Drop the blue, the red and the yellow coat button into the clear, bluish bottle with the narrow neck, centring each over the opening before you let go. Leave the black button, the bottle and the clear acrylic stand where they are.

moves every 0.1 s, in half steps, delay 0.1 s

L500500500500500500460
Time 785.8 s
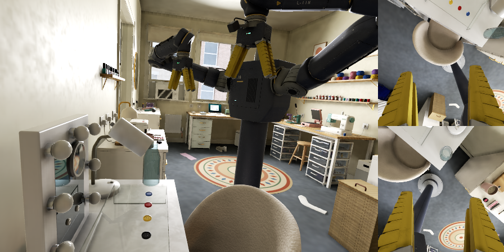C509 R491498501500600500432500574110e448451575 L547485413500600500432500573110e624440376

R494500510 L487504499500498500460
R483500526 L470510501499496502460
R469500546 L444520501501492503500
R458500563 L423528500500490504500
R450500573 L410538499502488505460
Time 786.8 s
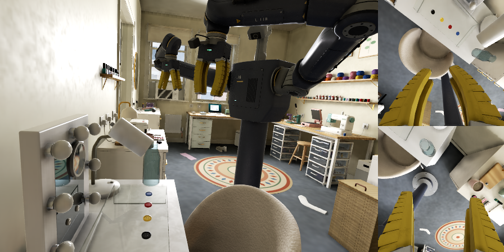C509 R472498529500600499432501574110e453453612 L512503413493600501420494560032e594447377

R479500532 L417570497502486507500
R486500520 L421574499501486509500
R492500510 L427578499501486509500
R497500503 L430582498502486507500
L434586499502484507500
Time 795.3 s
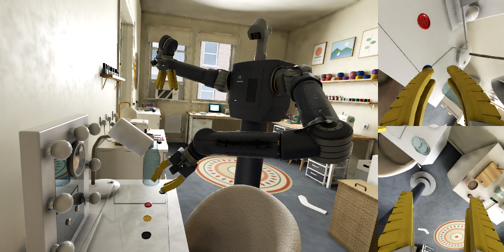C509 R469498534500600500433500574110e455454618 L481585426436574518427433515029e597525382

L506498500
L504492500
L503490499500496494500
L502492494498490488500
L504498489494486483500
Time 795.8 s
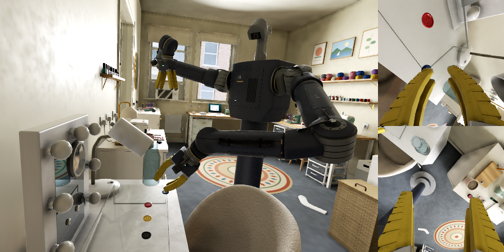C509 R469498534500600500432500574110e455454618 L482583426438576517425435514032e597523381

L508504484492482476500
L508506484492480471500
L509508482492478471500
L509510482490476470500
L509510482490476470500
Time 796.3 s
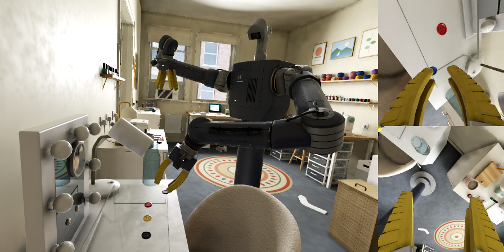C509 R468498534500600500433500574110e455454618 L485585422455589502411455503032e586517382

L508508486492480471500
L510508485493482474500
L506506490495486481500
L505506493494490487500
L501504496497494492500
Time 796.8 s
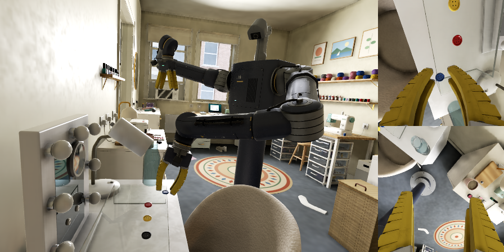C509 R468498534500600500433500574110e455454618 L487587418476597490404475489032e575512385

L501502498498496495500
hold
hold
hold
L497510501
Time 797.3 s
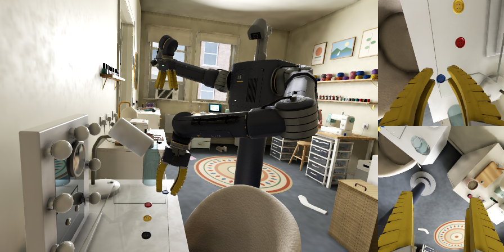C509 R468498534500600500433500574110e455454618 L487587418479597488403477488032e574511385

L497518501
L497520501
L498514499
L500512500
L500508500
